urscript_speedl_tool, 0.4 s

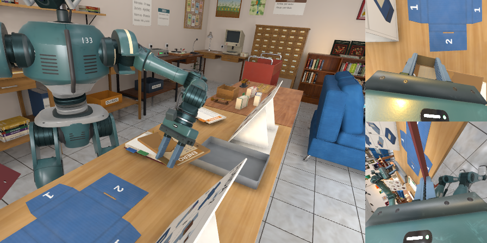R -540 337 439, 76 64 13, -63 77 -12, 3. L -23 372 561, -35 87 -34, -70 -1 71, 43. Base. Camera 493, 3 40 92, 100 -8 0

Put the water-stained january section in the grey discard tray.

speedl(in_tool([0.000, 0.000, 0.000, 0.00, 0.00, 0.00]), a=5) # right
rq_move(254) # right
speedl(in_tool([-0.055, -0.022, -0.022, 0.04, 0.01, -0.05]), a=5) # left
rq_move(177) # left
set_base([0.000, 0.000, 0.000])
